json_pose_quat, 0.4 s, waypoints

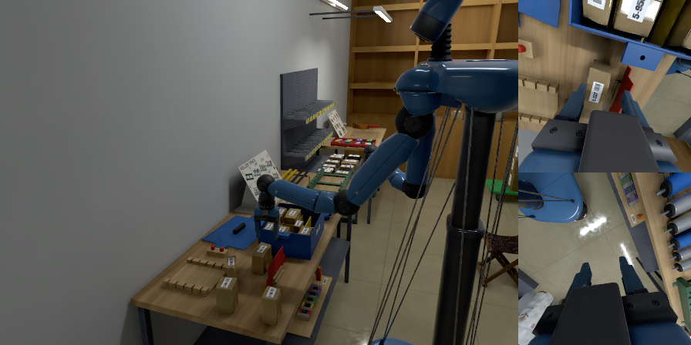R 303 -413 994, 1 -1 -100, 97 -25 1, 53. L 596 216 990, 0 0 -100, -99 -15 0, 65. Base. Camera 5 1500 1700, 42 -86 -30, -90 -43 -2
{"right": {"position": [0.303, -0.413, 0.994], "rotation": [0.004, 0.792, 0.611, 0.001], "gripper": 0.053}, "left": {"position": [0.596, 0.216, 0.990], "rotation": [0.001, 0.759, -0.651, -0.001], "gripper": 0.065}, "base": [0.000, 0.000, 0.000]}

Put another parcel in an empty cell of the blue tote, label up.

{"right": {"position": [0.303, -0.414, 0.994]}, "left": {"position": [0.596, 0.215, 0.990]}, "base": [-0.004, 0.067, -0.071]}
